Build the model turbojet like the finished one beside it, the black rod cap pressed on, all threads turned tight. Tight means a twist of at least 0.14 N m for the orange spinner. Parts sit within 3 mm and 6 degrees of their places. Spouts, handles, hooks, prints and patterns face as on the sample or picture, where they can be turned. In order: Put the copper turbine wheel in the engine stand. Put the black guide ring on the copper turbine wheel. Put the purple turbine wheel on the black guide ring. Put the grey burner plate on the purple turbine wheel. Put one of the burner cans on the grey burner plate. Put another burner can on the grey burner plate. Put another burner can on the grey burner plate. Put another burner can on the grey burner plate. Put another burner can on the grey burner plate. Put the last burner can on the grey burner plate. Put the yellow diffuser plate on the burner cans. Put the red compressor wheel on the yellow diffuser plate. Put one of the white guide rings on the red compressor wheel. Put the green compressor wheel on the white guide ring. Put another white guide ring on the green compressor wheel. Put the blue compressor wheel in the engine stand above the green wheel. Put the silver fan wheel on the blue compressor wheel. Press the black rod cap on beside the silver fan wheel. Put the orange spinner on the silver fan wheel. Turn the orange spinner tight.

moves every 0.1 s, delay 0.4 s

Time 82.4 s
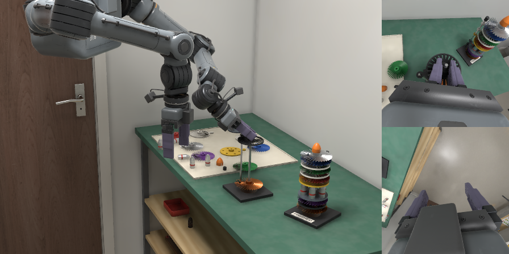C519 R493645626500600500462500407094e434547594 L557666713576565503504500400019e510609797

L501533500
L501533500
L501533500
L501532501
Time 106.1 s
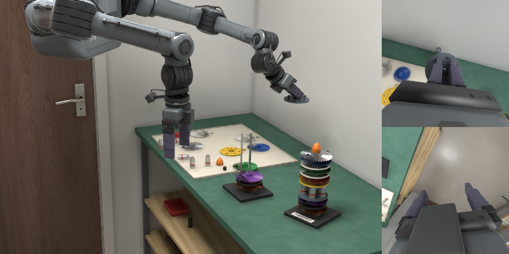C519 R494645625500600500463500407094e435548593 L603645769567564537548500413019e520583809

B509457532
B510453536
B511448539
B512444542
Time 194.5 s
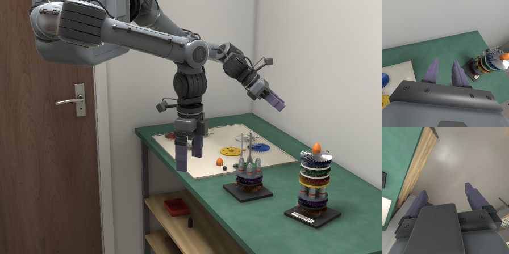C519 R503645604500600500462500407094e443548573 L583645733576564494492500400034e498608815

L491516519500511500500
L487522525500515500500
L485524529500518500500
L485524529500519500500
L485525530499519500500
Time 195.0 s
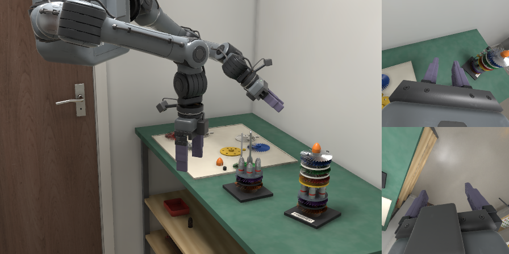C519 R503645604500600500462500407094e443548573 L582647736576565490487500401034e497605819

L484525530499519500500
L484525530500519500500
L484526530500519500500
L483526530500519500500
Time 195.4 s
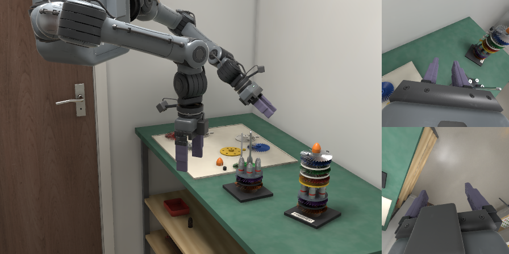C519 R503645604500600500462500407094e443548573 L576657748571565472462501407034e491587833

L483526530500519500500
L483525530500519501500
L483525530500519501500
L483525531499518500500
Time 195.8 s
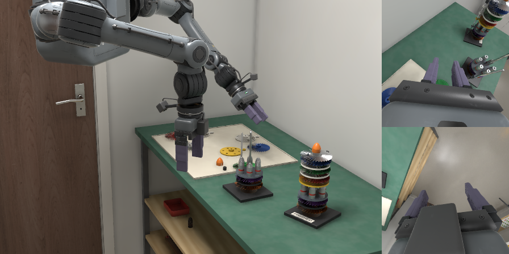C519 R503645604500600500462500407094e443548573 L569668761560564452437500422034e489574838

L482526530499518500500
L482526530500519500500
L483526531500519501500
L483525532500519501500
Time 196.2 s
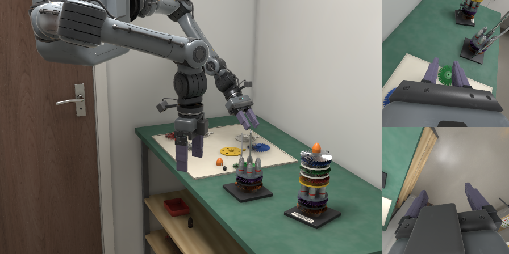C519 R503645604500600500462500407094e443548573 L561680775543565437417500444034e488574839

L482525532500518500500
L483525530500517500500
L485525527500516500500
L491521519501512500500
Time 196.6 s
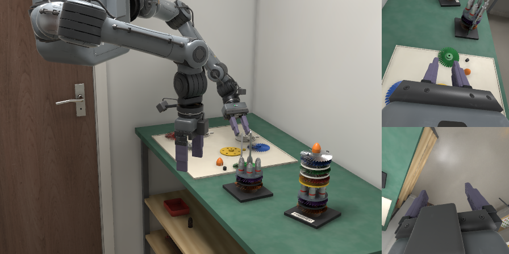C519 R503645604500600500462500407094e443548573 L553691789524564427405500469034e488582837

L496518510501507500500e513516481
L498511504e506509490
L499504501e501503497
L500501501
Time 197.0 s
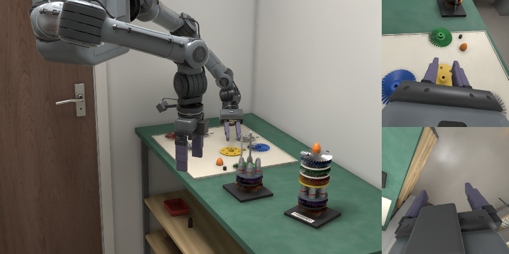C519 R503645604500600500462500407094e443548573 L545702802504564423400500495034e495594828

hold
hold
hold
L500506500
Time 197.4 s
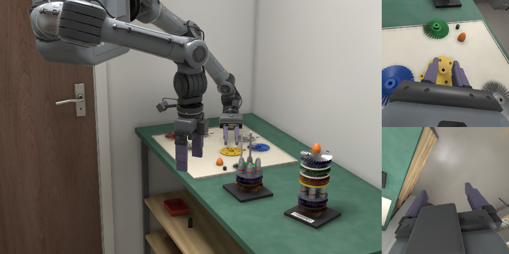C519 R503645604500600500462500407094e443548573 L544707805499564423400500501034e498599822

L500511499
L500514498
L501512499
L501507499
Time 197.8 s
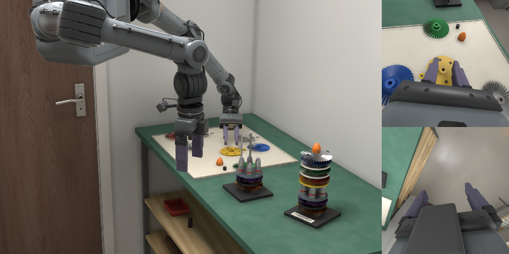C519 R503645604500600500462500407094e443548573 L544708805499565424400500501034e498599822

hold
hold
L500500500500500500466
hold
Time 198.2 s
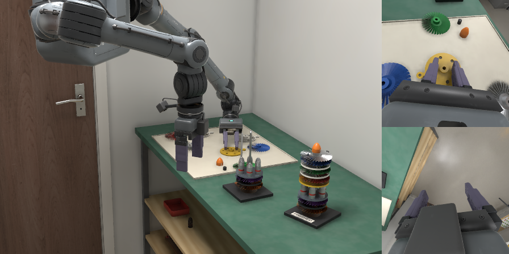C519 R503645604500600500462500407094e443548573 L544713804499564423400500501034e499605817

L500500500
hold
hold
hold
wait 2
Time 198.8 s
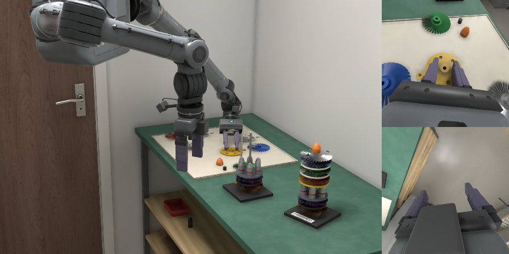C519 R503645604500600500462500407094e443548573 L544713804499564424400500501032e499606816

hold
Le498499503
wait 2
Le496502501
hold
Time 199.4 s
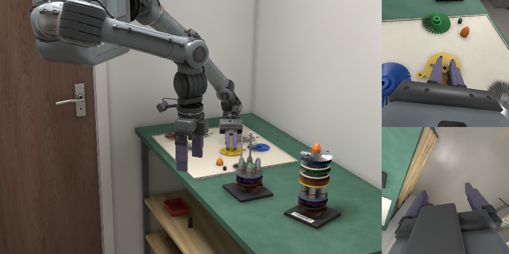C519 R503645604500600500462500407094e443548573 L544713804499564424400500501019e499606816

Le496506498
hold
L499499500e496509496
L500492500
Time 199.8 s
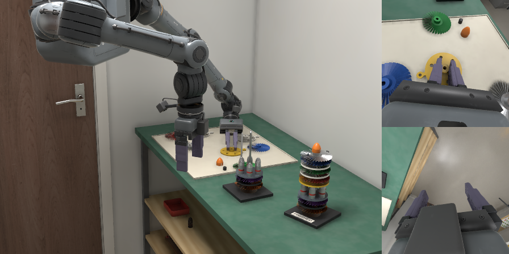C519 R503645604500600500462500407094e443548573 L545713804499565424400500501019e498606817

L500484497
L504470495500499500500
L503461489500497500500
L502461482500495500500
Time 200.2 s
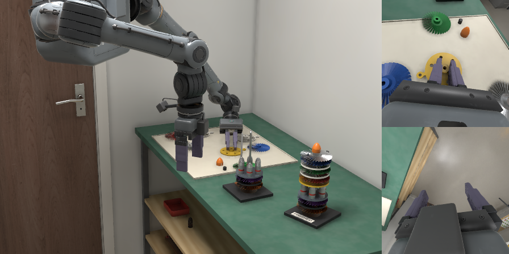C519 R503645604500600500462500407094e443548573 L544713805499565424400500501019e497609815

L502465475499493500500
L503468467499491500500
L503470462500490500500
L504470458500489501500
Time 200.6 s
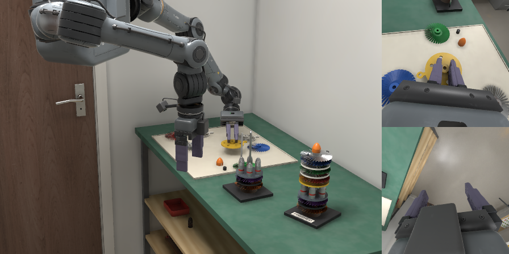C519 R503645604500600500462500407094e443548573 L545701801501565424400500499020e501591825

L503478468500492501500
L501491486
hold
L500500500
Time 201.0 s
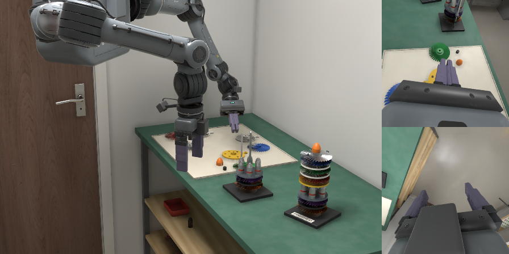C519 R503645604500600500462500407094e443548573 L547687788512565425401500485000e499571833

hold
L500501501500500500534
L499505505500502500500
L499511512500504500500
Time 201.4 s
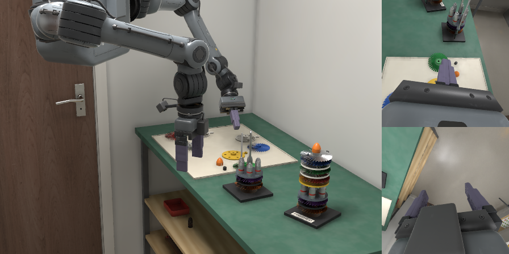C519 R503645604500600500462500407094e443548573 L548681780517565426402500478000e495568836

L498523522500506500500e511518490
L497534530500508500500e515532484
L497542529500509500500e515545478
L499544522499507499500
L497537513500504500500
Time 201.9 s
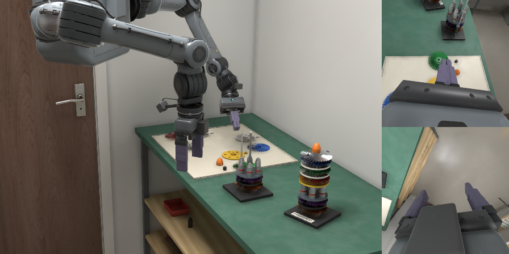C519 R503645604500600500462500407094e443548573 L547684782514565425402500481007e497569835

L497526506
L502513502500500499500
hold
hold
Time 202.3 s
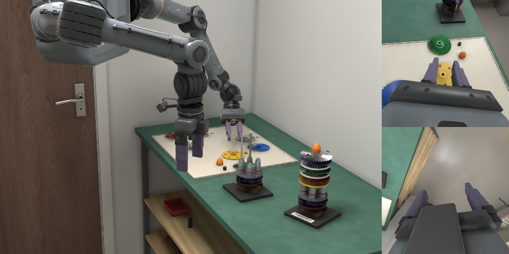C519 R503645604500600500462500407094e443548573 L547701794505564423400500493034e502587826

hold
L500505498
L500510496
L500513496
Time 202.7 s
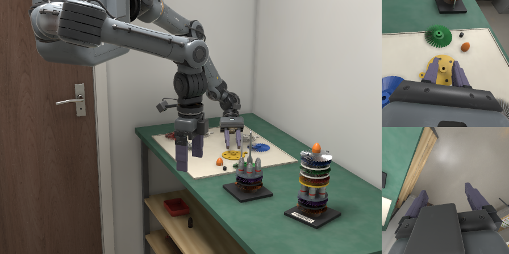C519 R503645604500600500462500407094e443548573 L546708795504564423400500495034e501597822

L501512499501499500500
L500507500
hold
hold
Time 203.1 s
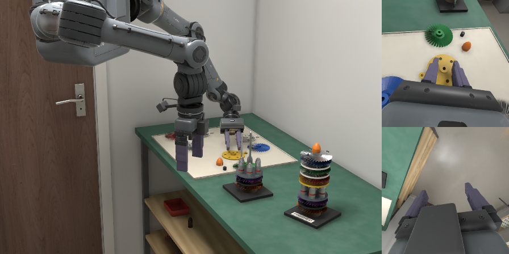C519 R503645604500600500462500407094e443548573 L546710795504564423400500494034e500599820

L499500500500500500466
hold
hold
hold
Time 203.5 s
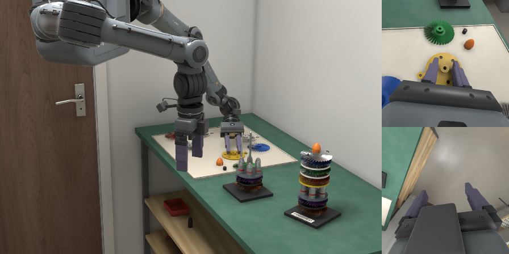C519 R503645604500600500462500407094e443548573 L546713794505565424400500494034e500603818

hold
hold
hold
hold
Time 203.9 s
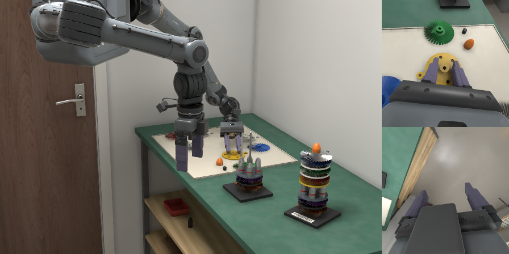C519 R503645604500600500462500407094e443548573 L546713794505565424400500494034e500603819

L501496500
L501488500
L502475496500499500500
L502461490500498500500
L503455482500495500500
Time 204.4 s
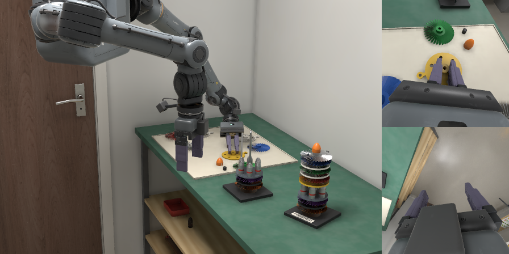C519 R503645604500600500462500407094e443548573 L546713794505565424400500494019e500603819

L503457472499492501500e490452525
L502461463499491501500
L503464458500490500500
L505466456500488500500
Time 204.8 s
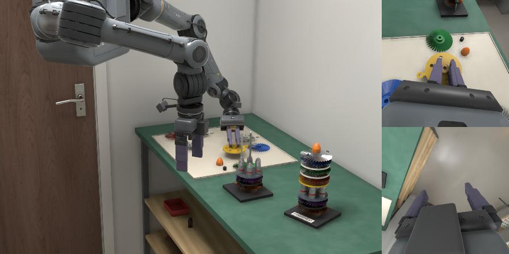C519 R503645604500600500462500407094e443548573 L547703792507565424400501492019e503588825

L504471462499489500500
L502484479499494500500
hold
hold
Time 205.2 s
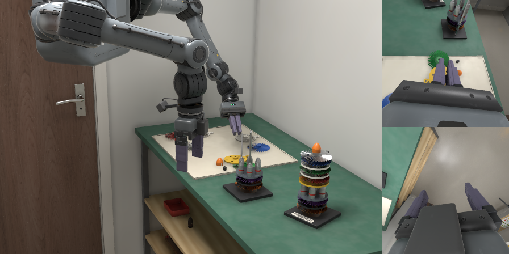C519 R503645604500600500462500407094e443548573 L548685777517565426403500477002e497571835

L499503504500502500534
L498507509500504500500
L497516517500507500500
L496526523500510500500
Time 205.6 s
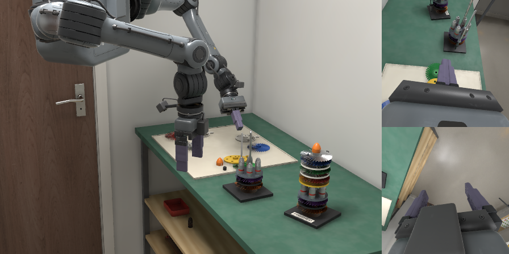C519 R503645604500600500462500407094e443548573 L550677767525565428405500467000e494568837

L496534523500510500500
L496539520500508500500
L497541514500506500500
L498538508500503500500
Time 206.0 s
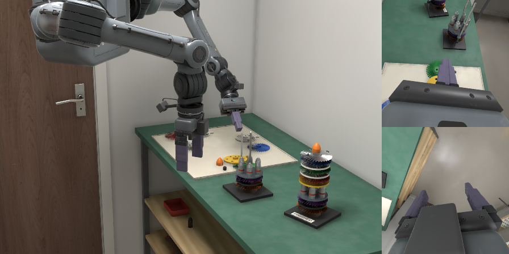C519 R503645604500600500462500407094e443548573 L549681771520565427404500473004e495569836

L499528503500501500500
L500518502
L501508501
L500502500
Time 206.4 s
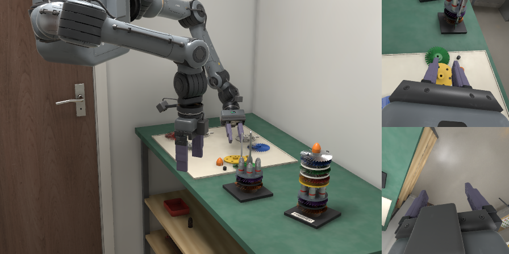C519 R503645604500600500462500407094e443548573 L547697780511564424401500486034e503581828

hold
hold
L501502501500499500500
L501505502500497500500
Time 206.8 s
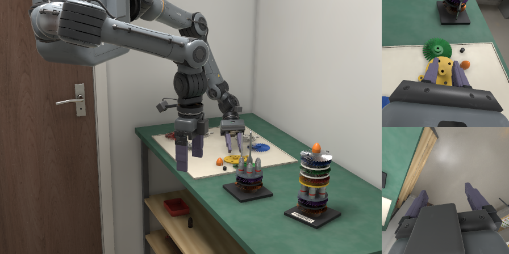C519 R503645604500600500462500407094e443548573 L547706781510564424401500487034e504590823

L501509502498496499500
L501511501496497498500
L500511501497498498500
L501510500497499498500
L501506500
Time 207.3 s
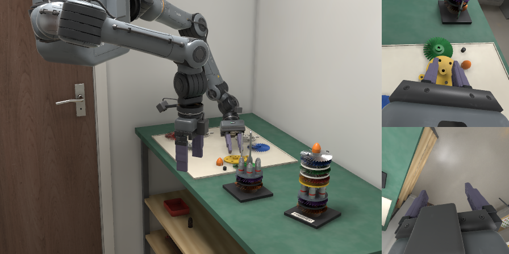C519 R503645604500600500462500407094e443548573 L547707781511564424401500485034e503591823

hold
hold
L500500501500500500466
hold
